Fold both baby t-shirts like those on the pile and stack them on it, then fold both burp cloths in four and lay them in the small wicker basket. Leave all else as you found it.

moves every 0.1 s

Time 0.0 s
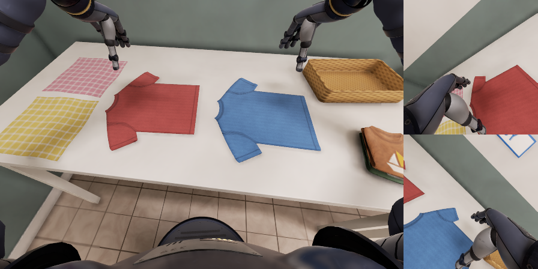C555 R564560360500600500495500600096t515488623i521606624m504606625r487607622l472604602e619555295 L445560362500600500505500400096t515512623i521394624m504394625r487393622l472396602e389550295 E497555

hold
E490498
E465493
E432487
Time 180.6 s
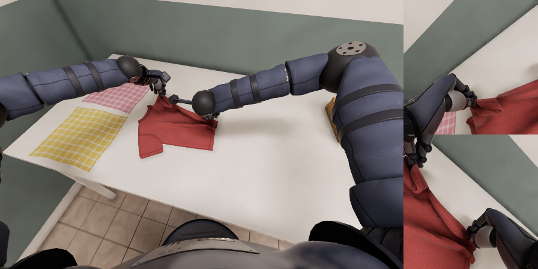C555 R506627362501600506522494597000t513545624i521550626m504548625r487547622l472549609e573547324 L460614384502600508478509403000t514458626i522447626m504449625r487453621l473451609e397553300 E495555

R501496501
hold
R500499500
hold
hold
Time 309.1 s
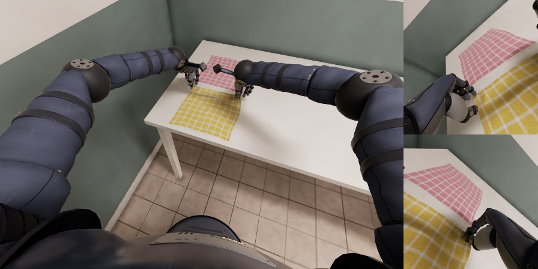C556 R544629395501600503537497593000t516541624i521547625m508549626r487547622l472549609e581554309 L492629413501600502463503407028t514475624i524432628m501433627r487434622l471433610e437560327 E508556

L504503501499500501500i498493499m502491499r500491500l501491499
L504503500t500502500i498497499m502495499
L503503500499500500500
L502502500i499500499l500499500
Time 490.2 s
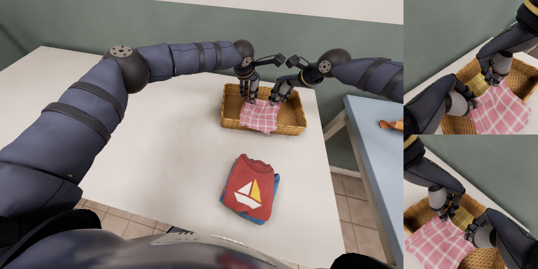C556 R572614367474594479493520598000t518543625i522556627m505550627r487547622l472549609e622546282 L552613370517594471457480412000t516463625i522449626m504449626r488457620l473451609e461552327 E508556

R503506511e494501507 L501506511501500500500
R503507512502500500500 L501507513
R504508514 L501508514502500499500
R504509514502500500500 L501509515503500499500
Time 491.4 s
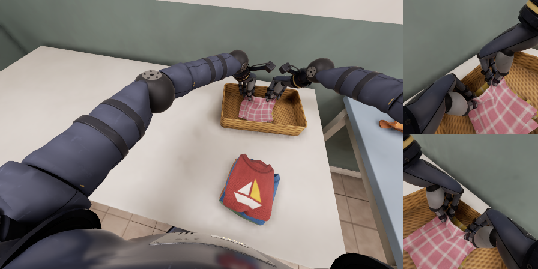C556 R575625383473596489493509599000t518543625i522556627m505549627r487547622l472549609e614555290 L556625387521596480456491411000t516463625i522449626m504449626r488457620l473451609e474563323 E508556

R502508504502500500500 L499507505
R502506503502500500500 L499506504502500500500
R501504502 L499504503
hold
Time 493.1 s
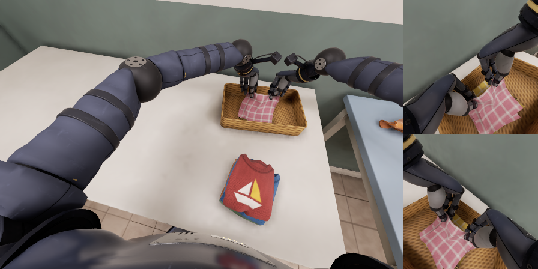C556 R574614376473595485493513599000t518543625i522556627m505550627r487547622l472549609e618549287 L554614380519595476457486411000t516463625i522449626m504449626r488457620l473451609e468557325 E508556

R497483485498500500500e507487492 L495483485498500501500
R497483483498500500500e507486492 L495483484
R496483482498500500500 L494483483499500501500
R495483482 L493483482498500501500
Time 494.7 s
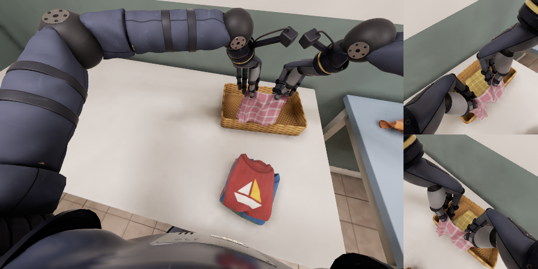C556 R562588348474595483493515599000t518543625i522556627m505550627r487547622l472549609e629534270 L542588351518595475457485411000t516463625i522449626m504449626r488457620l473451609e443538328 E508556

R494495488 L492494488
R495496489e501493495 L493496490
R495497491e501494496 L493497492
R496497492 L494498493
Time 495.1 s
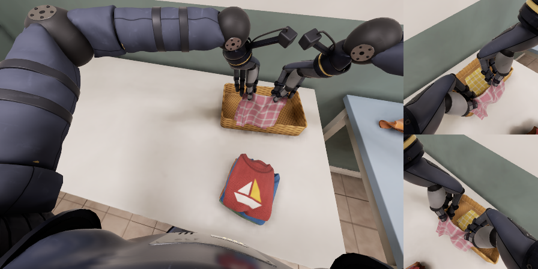C556 R559586343473595483493515599000t518543625i522556627m505550627r487547622l472549609e629532268 L540586347518595475457485411000t516463625i522449626m504449626r488457620l473451609e439536327 E508556

L496498496500500500500
R500500499 L498499499
hold
hold
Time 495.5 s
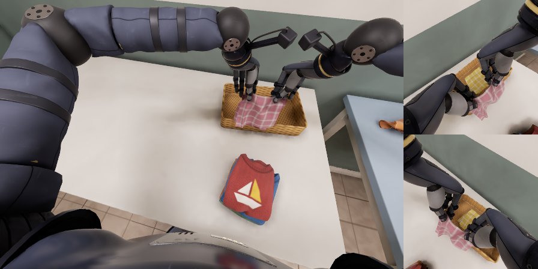C556 R559586342473595483493515599000t518543625i522556627m505550627r487547622l472549609e630532268 L539586346518595475457485411000t516463625i522449626m504449626r488457620l473451609e438536327 E508556

hold
hold
hold
hold
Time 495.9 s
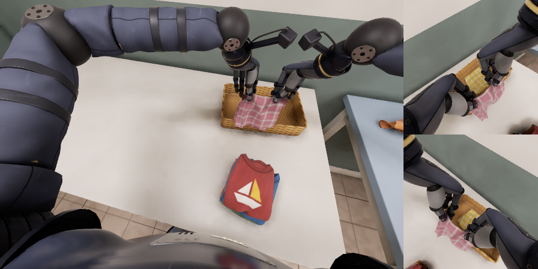C556 R559586342473595483493515599000t518543625i522556627m505550627r487547622l472549609e630532268 L539586346518595475457485411000t516463625i522449626m504449626r488457620l473451609e438536327 E508556

hold
hold
hold
hold
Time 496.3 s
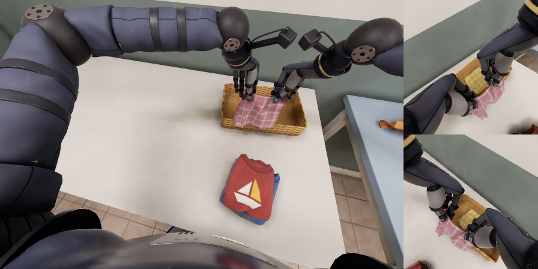C556 R559586342473595483493515599000t518543625i522556627m505550627r487547622l472549609e630532268 L539586346518595475457485411000t516463625i522449626m504449626r488457620l473451609e438536327 E508556

hold
hold
R500503498 L498503498
R499507495 L498507495
R499510494499500500500 L498509494499500501500
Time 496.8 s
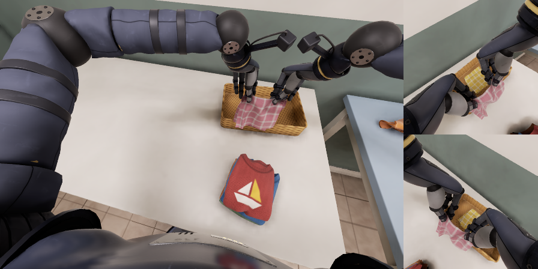C556 R558587341474595483493515599000t518543625i522556627m505550627r487547622l472549609e630533267 L539587345518595475457485411000t516463625i522449626m504449626r488457620l473451609e438536327 E508556

R499511494 L497510495e499501500
R499512494498500499500 L498512495499500500500e498502500
R500512495 L498512496499500500500
R500512496499500500500 L497513497498500501500
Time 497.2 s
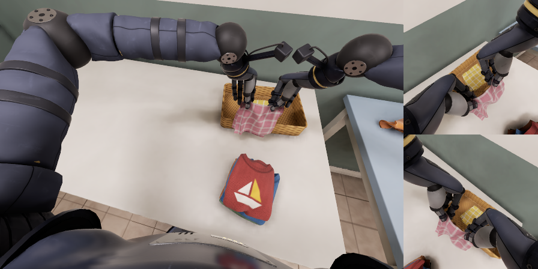C556 R558592339474595481493518598000t518543625i522556627m505550627r487547622l472549609e630534267 L538592343518595473457483411000t516463625i522449626m504449626r488457620l473451609e438537327 E508556

R500513498499500500500 L498514498
R501514501498500500500 L499513501499500501500
R502513505498500500500 L500512505498500501500
R502512511497500499500 L501512511498500501500
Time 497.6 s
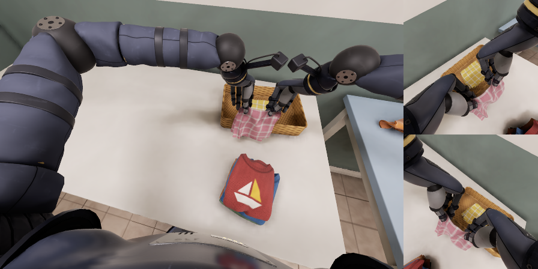C556 R558598339473594479493520598000t518543625i522556627m505550627r487547622l472549609e630536269 L538597343517594471457480412000t516463625i522449626m504449626r488457620l473451609e439541328 E508556

R503512516497500499500 L502512517498500501500
R505512520498500500500 L503511521498500501500
R505511523498500500500 L504511523498500501500
R505511523e490503516 L504511523
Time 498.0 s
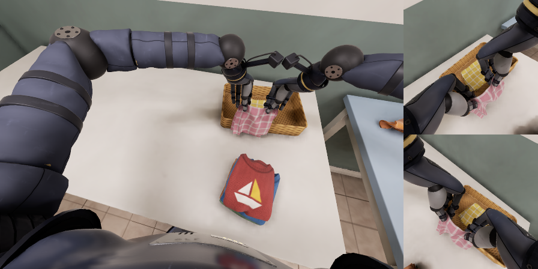C556 R559602347474593475493524597000t518543625i522556627m505550627r487547622l472549609e626538275 L540602351515593468458477412000t516463625i522449626m504449626r488457620l473451609e442545328 E508556

R505511522e490502515 L503512522
R505511521 L502511522
R505511520 L503511521
R505511521502500500500 L503511521501500500500
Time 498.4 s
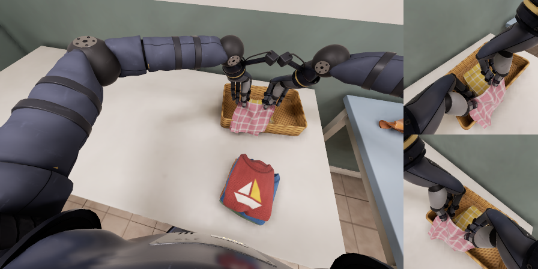C556 R561607356474593475493524597000t518543625i522556627m505550627r487547622l472549609e623540281 L542607360515593467458476413000t516463625i522449626m504449626r488457620l473451609e447549329 E508556

R505511521 L503510521502500499500e509506500
R505511520502500499500 L503511520502500499500e508506499
R504511520503500499500 L502510521502500499500e509508499
R504510520 L502511520502500499500
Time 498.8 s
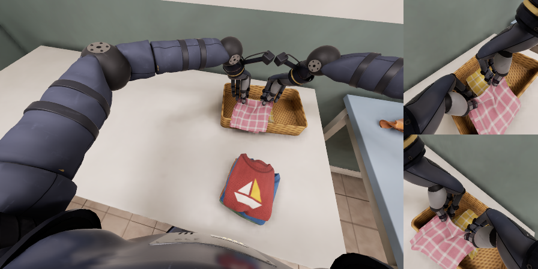C556 R563612365474594478493521598000t518543625i522556627m505550627r487547622l472549609e619543285 L543612369516594469457479412000t516463625i522449626m504449626r488457620l473451609e452552328 E508556

R504511519502500500500 L502511520503500499500
R505511518503500500500 L503511518
R505511517503500500500 L503510518502500499500
R504511516503500500500 L502511516503500499500
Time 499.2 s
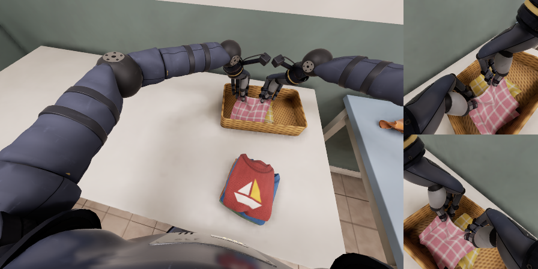C556 R565616373474595481493518598000t518543625i522556627m505550627r487547622l472549609e616548289 L545616377518594472457482412000t516463625i522449626m504449626r488457620l473451609e457557328 E508556

R503511514503500500500 L501511515503500499500
R503510513503500500500 L501511514503500499500
R503511512503500500500 L501511512503499499500
R503511510504500500500 L501511511504500499500
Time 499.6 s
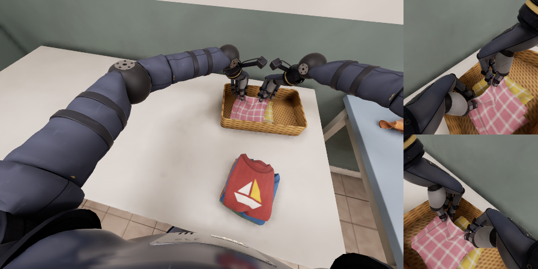C556 R566621379473595484493514599000t518543625i522556627m505550627r487547622l472549609e613552292 L546621383519595476457486411000t516463625i522449626m504449626r488457620l473451609e461560327 E508556

R503511508504501500500 L500511509504500498500
R502510507503501500500 L500509507503500498500
R501509506503500500500 L499509506503500499500
R501508505503500500500 L499509505503500499500
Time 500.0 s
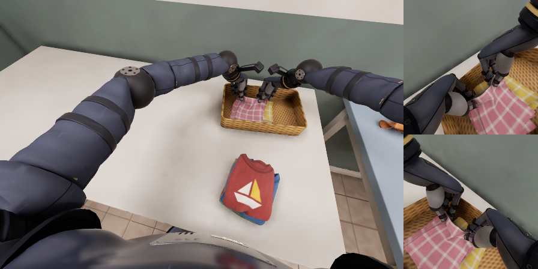C556 R566626382473596489493509599000t518543625i522556627m505550627r487547622l472549609e612555293 L547625386521596480456491411000t516463625i522449626m504449626r488457620l473451609e462564326 E508556

R501507503503500500500 L500507504
R501504502 L499504503
hold
hold
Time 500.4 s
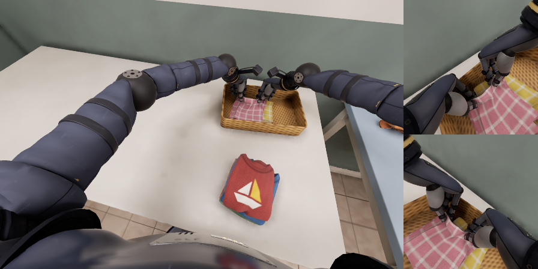C556 R566627383473596492493507600000t518543625i522556627m505550627r487547622l472549609e612556293 L547627387522596481456493410000t516463625i522449626m504449626r488457620l473451609e463565326 E508556

hold
Rt501530484i498479491m500490494r500502500l500501500 L499500500501500500500t503466484i497519491m500508495r500498500l499498500
Rt499514493i499492496m499501497r500507500l498507501 Lt501482492i499506497m500500497r500492501l499494500
Rt498494499i501504499m498511499r499514500l499514501 Lt500501498i499493499m500489500r499481503l499487501
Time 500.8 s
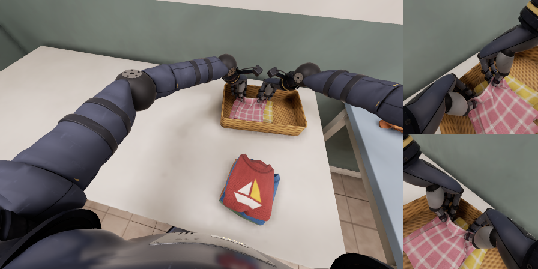C556 R566627383473596492493507600000t519544624i520557627m505552626r487551622l471553610e612556293 L547627387522596482456493410000t516461625i522447626m504447625r488452620l472448609e462565326 E508556

Rt497486500i502509500m498513499r500512500l500515500 Lt499509499i499489499m500489499r499481502l499486501
R500499500501500500500t496483501i501508499m499513500r501507499 L499500501501500499500t499512500i499488499m500489500r500485500l500491500
Rt498489501i500505499m500506500r501506500l501506499 L500499500t499509501i499492500m500494500r500494499l501494499
Rt499497500 Lt500503500i500497500m500498500l501496499
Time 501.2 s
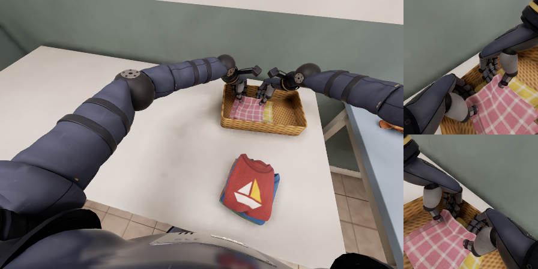C556 R567627383473596492493506600022t515528624i521565625m504565625r488562621l472566609e612556292 L547627387523596483456495410022t515472624i521435625m504435625r487435621l473435609e462565326 E508556

L500499500i500501500
R500499501501500500500t500501500 Lt500499500i500501500m500501500
hold
hold
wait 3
